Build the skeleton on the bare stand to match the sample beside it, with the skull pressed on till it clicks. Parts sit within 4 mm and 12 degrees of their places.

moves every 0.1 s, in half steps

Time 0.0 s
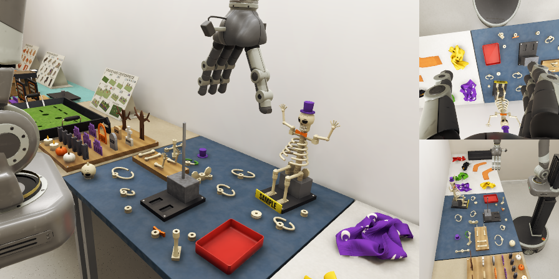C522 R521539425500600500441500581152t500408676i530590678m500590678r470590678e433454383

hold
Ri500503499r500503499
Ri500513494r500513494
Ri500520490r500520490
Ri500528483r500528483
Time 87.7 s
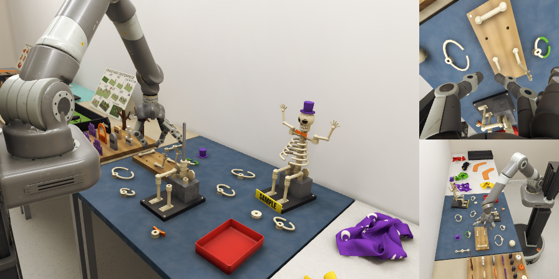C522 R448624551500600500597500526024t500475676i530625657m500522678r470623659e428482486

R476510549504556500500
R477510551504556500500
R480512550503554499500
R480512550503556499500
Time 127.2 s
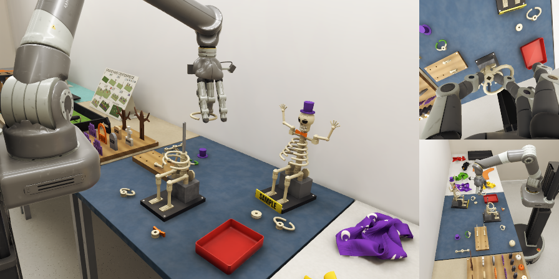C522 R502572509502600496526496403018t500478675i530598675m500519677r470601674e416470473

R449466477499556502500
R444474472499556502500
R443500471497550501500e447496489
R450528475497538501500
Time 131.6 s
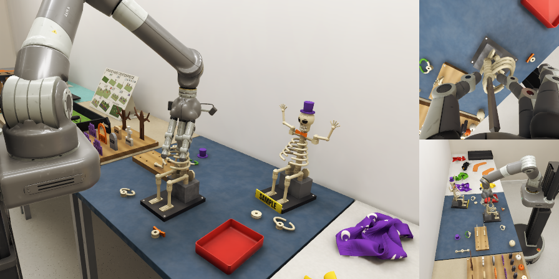C522 R486606502496600495476494403032t500471676i530608669m500527678r470611668e410481487

Ri500514489r500510492
Rt500499500i500508493m500501500r500508494
Ri500505495r500505496
R500494500r500505496
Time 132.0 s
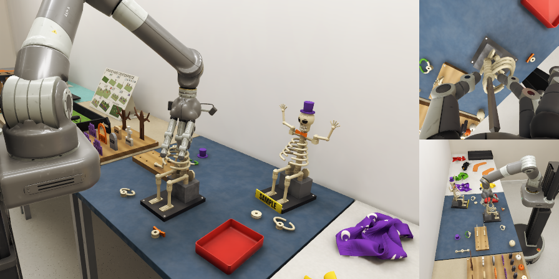C522 R486605502496600495476494403035t500470676i530623658m500528678r470619662e410481487

R503474499500498500500i500502498r500506495
R512456495500492500500r500505495
R541464483500474500500
R572486475500456500500r500503497
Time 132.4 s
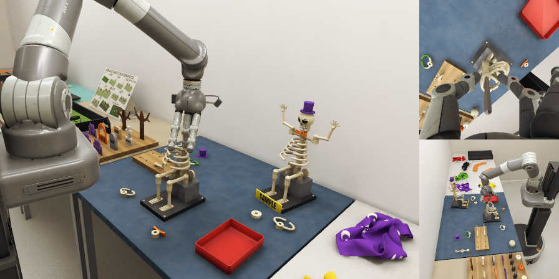C522 R492598500498600494490494401036t500470676i530624657m500528678r470620661e412477483

R583512472500448500500
R578530474500444500500
R571540474501442498500
R571542474501444498500r500505496
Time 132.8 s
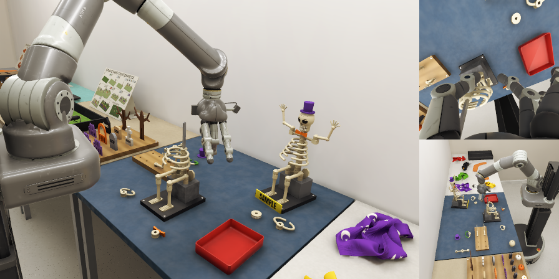C522 R508604495500600494528494404036t500470676i530624657m500528678r470622660e429479483

R571542470501444498500
R571542470501442498500r500502498
R571540470501442498500
R570540467501444498500
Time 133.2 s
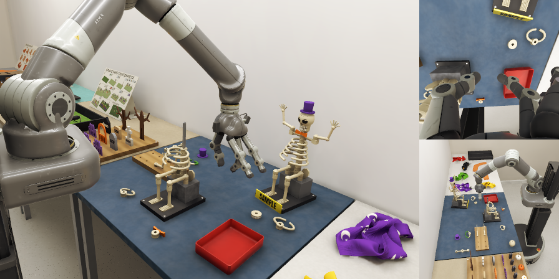C522 R526614487503600494571494430036t500470676i530624657m500528678r470625657e446483480

R568540466503444499500
R571538465503444499500
R572538464501444498500
R569536464501442498500
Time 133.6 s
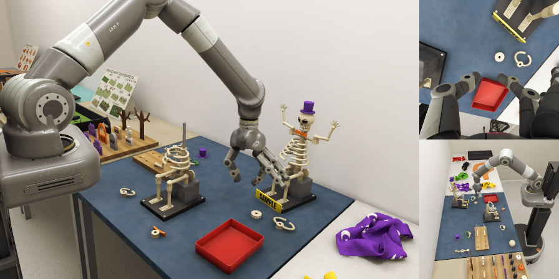C522 R542623479505600496594495468036t500470676i530624657m500528678r470625657e463488474

R569536464503442499500
R571536461503444499500
R572538459503444499500
R571538461503446499500
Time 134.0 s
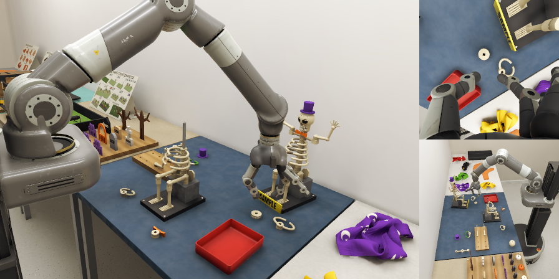C522 R557631470505600500599495512036t500470676i530624657m500528678r470625657e479495464

R570540463501454498500
R564544466501464498500
R538544480501480498500e536544483
R514540491e519532499
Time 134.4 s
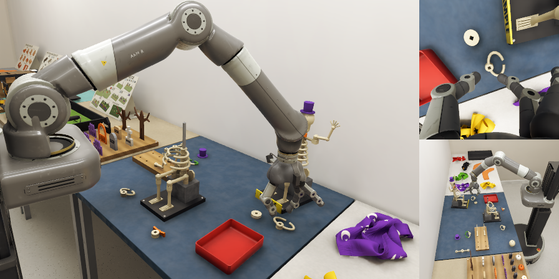C522 R569641464505600501594495534036t500470676i530624657m500528678r470625657e490506456

R502524501e508516502
R499508502e502504501
Re499498502
hold
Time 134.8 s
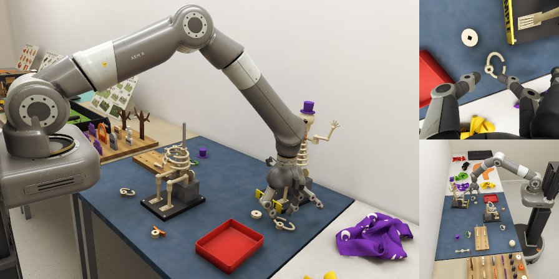C522 R569643464505600501594494533036t500470676i530624657m500528678r470625657e491508456

R499502502
R502516501502500501500
R502530501
R502536501
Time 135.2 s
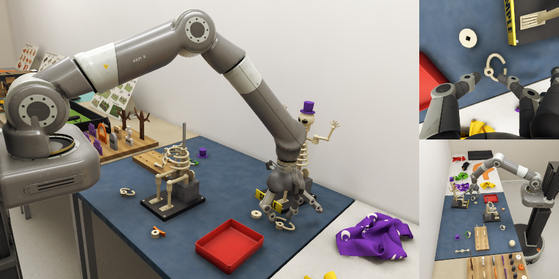C522 R569647465505600502594495533036t500470676i530624657m500528678r470625657e493510456

R501536503
R500528500
R498518499
R500508500
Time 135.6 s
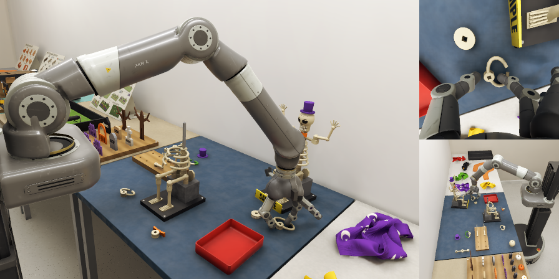C522 R569653465505600502594495533036t500470676i530624657m500528678r470625657e495515456

hold
hold
Rt500503500m500496500
Rt500511500m500488500
Rm500488500
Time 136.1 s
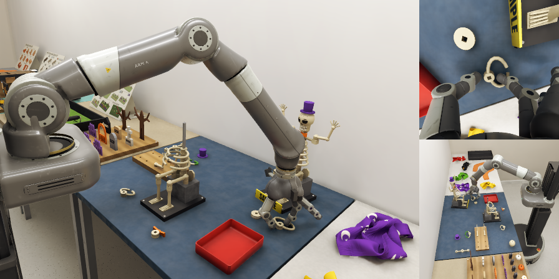C522 R569653465505600502594495533029t500472676i530624657m500525678r470625657e495515456

Rt500501500m500498499
Rt500505498i500498502m500492496r500497503
Rt500510496i500495504m500483493r500493506
R498496499t500514495i500493506m500478491r500493506
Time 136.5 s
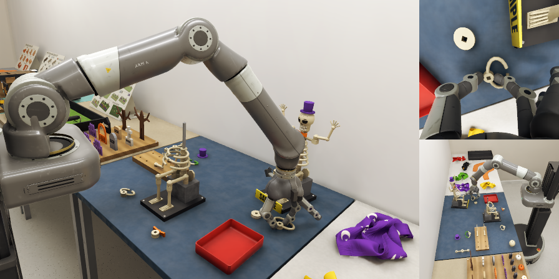C522 R569653465505600502594495533020t500476675i530623658m500520677r470623658e495515456

R495476502500498500500i500492506r500492506
R489452503500492500500t500514495i500492506m500480492r500492506
R474430506500476500500i500492506r500492506
R458420511502458501500i500492505r500492505
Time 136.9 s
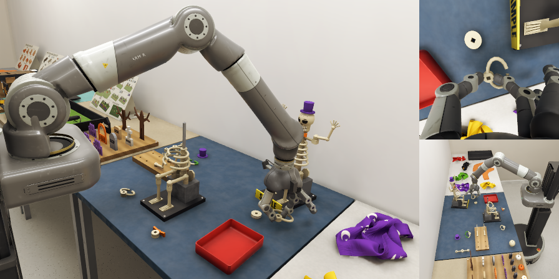C522 R566643466505600503591494542018t500477675i530613666m500518677r470612667e491506455

R453426511502448501500i500492505r500492505
R454436509499444502500i500492505r500493504
R457442509499442502500i500492504r500492504
R459444510501442503500t500514495i500492504
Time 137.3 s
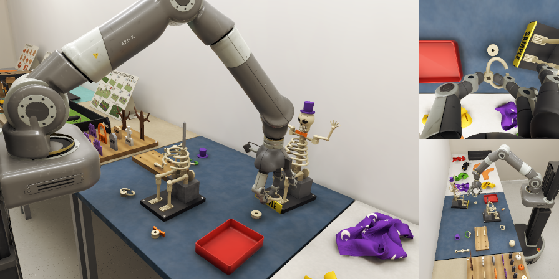C522 R557630468504600505570494571018t500477675i530605671m500518677r470604672e483491449

R459444510501444503500i500493504r500494503
R459446510501442503500r500494503
R458446511501442503500i500496502
R459444510500442500500e465460481
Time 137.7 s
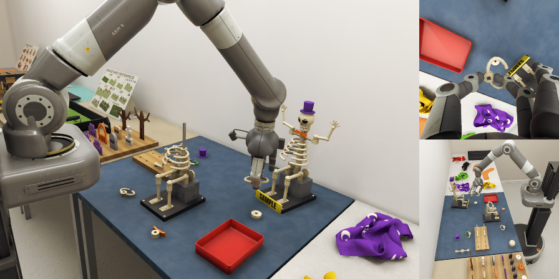C522 R546616471501600507526493596018t500477675i530597675m500519677r470596676e477480442

R457444509500442500500
R456444510501444503500
R460446508501444503500
R460446510500442500500
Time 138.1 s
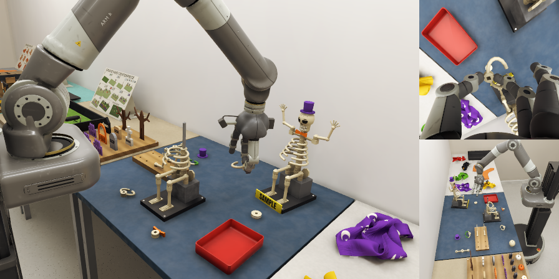C522 R537603473498600508482492598018t500477675i530595676m500519677r470595676e468472437

R458446511500444500500
R457444513500444500500
R457446513499442502500
R456448515499442502500
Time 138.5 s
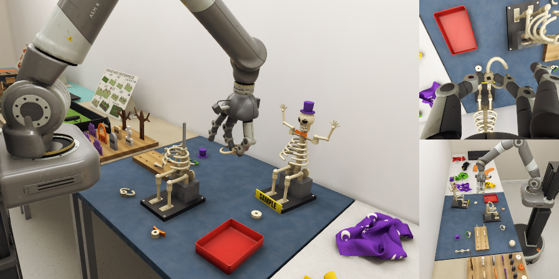C522 R527591476496600506441493581018t500477675i530595676m500519677r470595676e459465433

R454450518500444500500
R452452517500444500500
R451454519500444500500
R451458524499444502500
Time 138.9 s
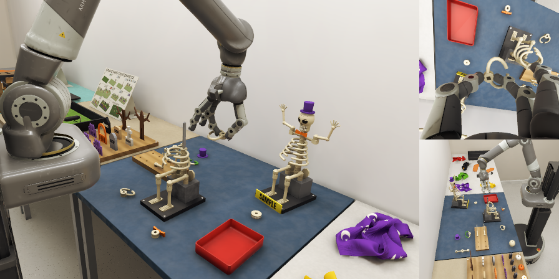C522 R517580480495600504412493548018t500477675i530595676m500519677r470595676e450460430

R450462530499442502500
R448466533500442500500
R445472534498444499500
R443478538498444499500
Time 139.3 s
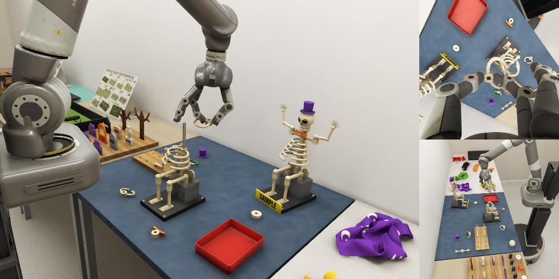C522 R507573486494600501401494510018t500477675i530595676m500519677r470595677e442457430

R442484544500444500500
R438490548499446502500
R433496553499454502500
R439504551500466500500
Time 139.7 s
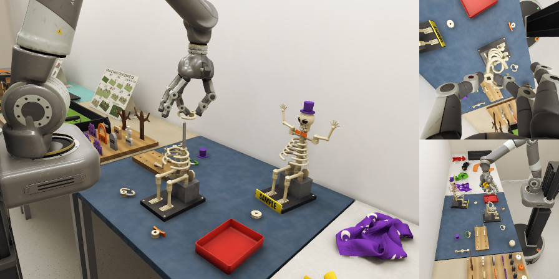C522 R491570498495600498407494464018t500477675i530595676m500519677r470595677e438456432

R461520531500484500500
R485532510
R500524500
hold
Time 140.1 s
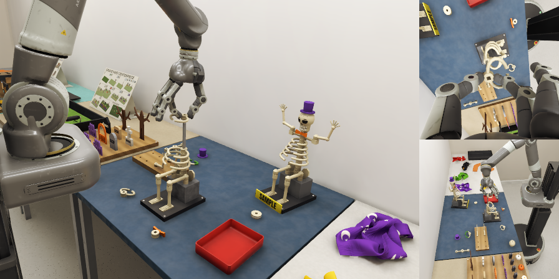C522 R486575502495600497410494458018t500477675i530595676m500519677r470595677e440457434

hold
hold
R502500501500498500500
R501504503500494496500
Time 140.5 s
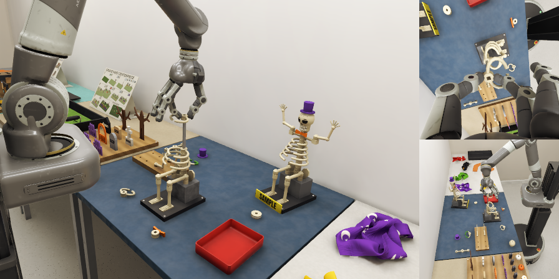C522 R486575502495600497410494457018t500477675i530595676m500519677r470595677e440457434

R499508502502492492500
R498508499501494494500m500481493
R500506500
R500506500
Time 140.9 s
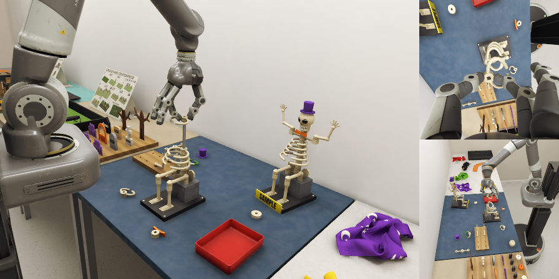C522 R486577502499600498411498454018t500478675i530595676m500519677r470595677e439457434

R500508500
R500508500
R500508500
R500508500
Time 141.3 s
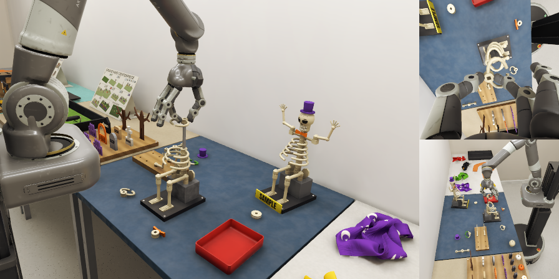C522 R486579502499600497411498454018t500478675i530595676m500519677r470595677e440457434

R500506500
R500504500
hold
hold
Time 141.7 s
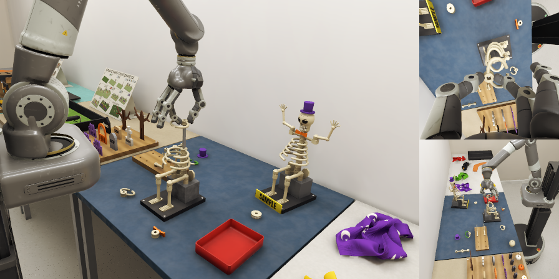C522 R486580502499600497411498454018t500478675i530595676m500519677r470595677e441457435

hold
R500520500
R500544500
R500558500
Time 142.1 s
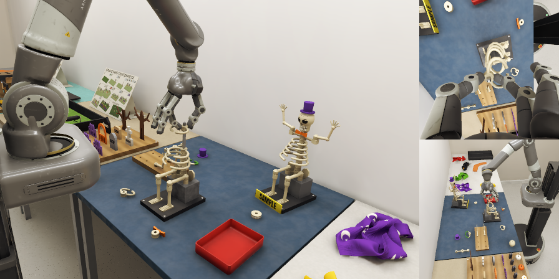C522 R486586502499600497411498454018t500478675i530595676m500519677r470595677e443459436

R500560500
R498558499
R500554500
R500542500
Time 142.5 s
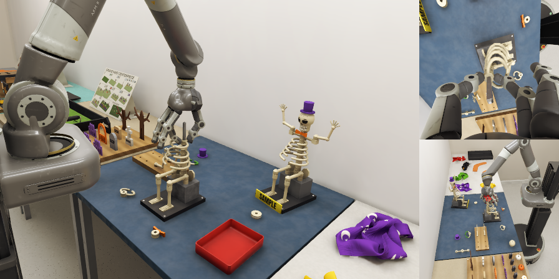C522 R486599502499600497411498454018t500478675i530595676m500519677r470595677e451462440

R498526499
R498512499
hold
R500500500
hold
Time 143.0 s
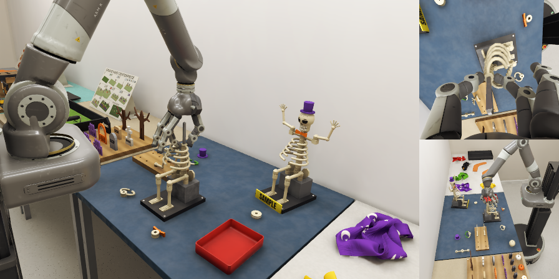C522 R486602502499600497411498454018t500478675i530595676m500519677r470595677e452464442

Rt500511496m500485495
Rt500504499m500495499
Rt500499500m500501500
Rt500498500m500502500
Rt500497500m500503500
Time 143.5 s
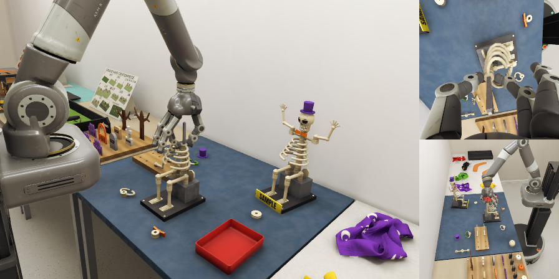C522 R486601502499600497411498454022t500476675i530595676m500522678r470595677e452464442

Rt500496500m500503500
Rt500496500
Ri500510495m500503500r500510495
Ri500520489m500503500r500517491
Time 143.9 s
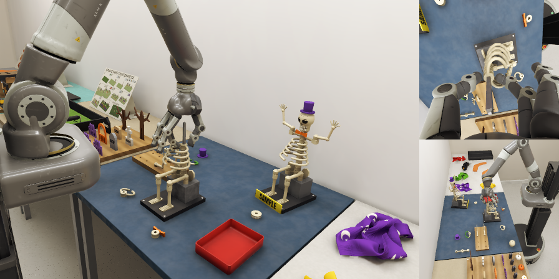C522 R486601502499600497411498454029t500472675i530600674m500525678r470600674e452464442

Ri500520488r500519489
Rt500499500i500518488r500516489
Ri500511491r500512491
R500496500i500508494r500510492
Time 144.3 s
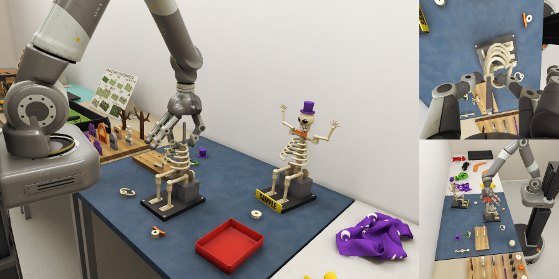C522 R486601502499600497411498454032t500471675i530620661m500527678r470618663e452464442

R495476502
R483460507i500502498r500503497
R450468521500494500500
R418490535499488502500i500501499
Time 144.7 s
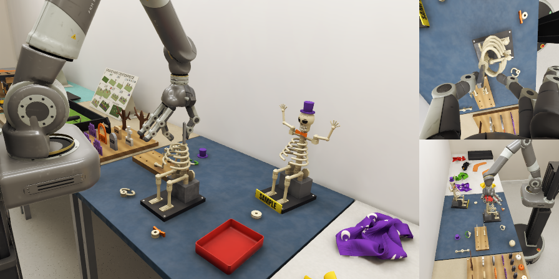C522 R478595506499600498413498451032t500471675i530620661m500527678r470622660e447461440

R400524530499482502500i500503497r500504496
R399550514499476502500i500503497
R405566499501472503500i500505496
R413576489501472503500
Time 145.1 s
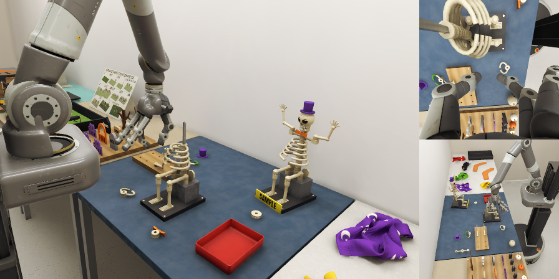C522 R459605509499600497422497438032t500471675i530620661m500527678r470622660e446462446

R415582484501474503500i500505496
R420584480501474503500i500503497e503526558
R422586476501474503500i500501499e498532567
R426586476499474502500e492538575
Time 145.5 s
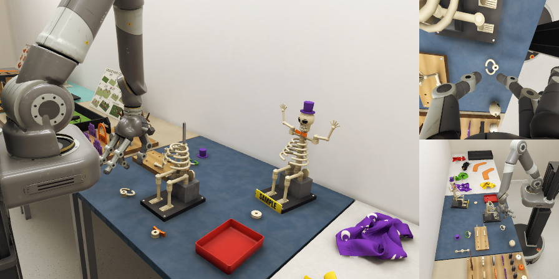C522 R438626504498600496438495421032t500471675i530625657m500527678r470622659e447468460

R440580481499480502500e484540576
R457572488501486503500e477540572
R477556492e480534558
R493542496e487528541
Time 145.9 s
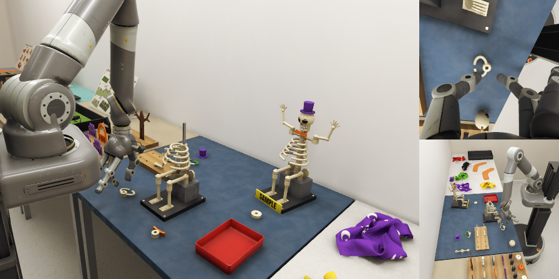C522 R430640502497600495446494416032t500471675i530625657m500527678r470622659e443477475

R500522500e494516520
Re497504505
R501498498
hold
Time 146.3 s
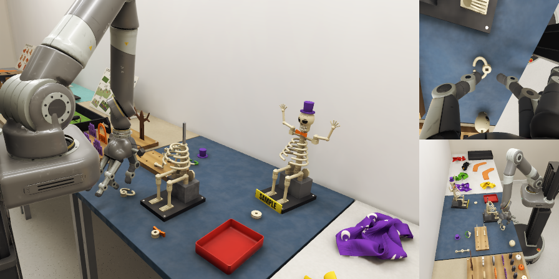C522 R430643502497600496445495416032t500471675i530625657m500527678r470622659e442479478

R500502500
R500514500498498499500
R503528499499496497500
R503536499
